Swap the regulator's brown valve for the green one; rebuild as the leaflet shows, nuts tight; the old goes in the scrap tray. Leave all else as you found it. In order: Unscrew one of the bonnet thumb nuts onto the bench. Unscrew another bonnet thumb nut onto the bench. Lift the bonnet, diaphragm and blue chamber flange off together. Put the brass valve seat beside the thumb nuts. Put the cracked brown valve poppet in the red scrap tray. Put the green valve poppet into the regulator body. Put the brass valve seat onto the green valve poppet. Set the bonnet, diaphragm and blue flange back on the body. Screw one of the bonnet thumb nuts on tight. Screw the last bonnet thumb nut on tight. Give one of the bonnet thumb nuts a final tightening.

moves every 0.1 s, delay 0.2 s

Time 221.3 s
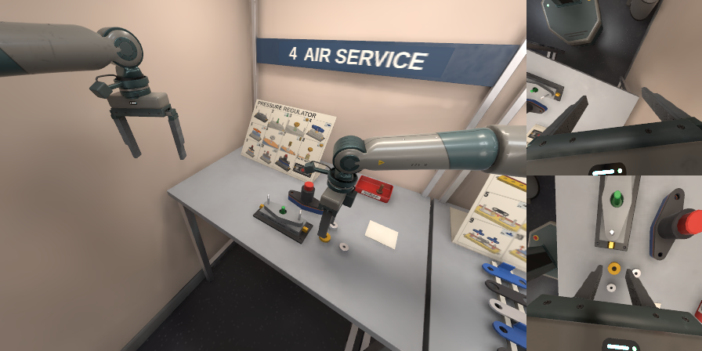C538 R550627346499600500560500580054e625539311 L424577373500600500400500507128e372509305

R501500499
hold
hold
R500510498
R500520497
R500524497
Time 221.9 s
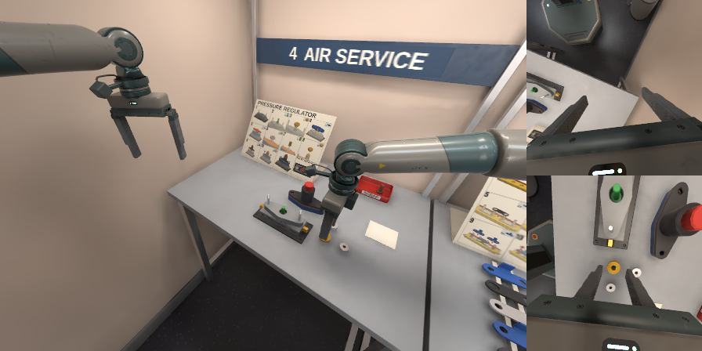C538 R551629345500600500559500580054e626541310 L424577373500600500400500507128e373509305

R501520498
R501512499
hold
R500501499
hold
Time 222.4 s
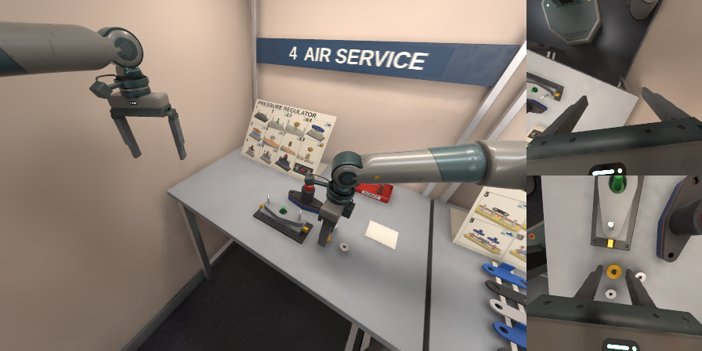C538 R551637345500600500559500580054e625545311 L424577373500600500400500507128e373509304

R500499499500500500460
R500499499500500500460
R500499499500500500460
R500499499500500500490
R500498499500500500490
R501489499500500500490
R501479499
